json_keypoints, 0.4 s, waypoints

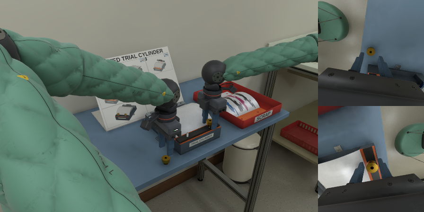R 665 -270 74, -1 0 -100, -99 11 1, 41. L 660 -48 67, 0 0 -100, 99 -10 0, 41. Base. Camera 150 355 597, 70 -52 -49, -60 -80 -2
{"right": {"points": [666.4, -270.0, 193.9, 695.6, -272.9, 73.6, 634.9, -266.3, 74.2]}, "left": {"points": [660.4, -48.1, 187.5, 690.3, -51.2, 67.4, 630.1, -45.0, 67.5]}, "base": [0.0, 0.0, 0.000]}

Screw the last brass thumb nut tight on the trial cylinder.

{"right": {"points": [664.7, -268.9, 194.6, 686.0, -247.3, 74.5, 642.2, -289.8, 74.7]}, "left": {"points": [659.4, -47.4, 188.1, 689.4, -50.7, 68.1, 629.2, -44.5, 68.1]}, "base": [-0.1, 0.1, 0.000]}
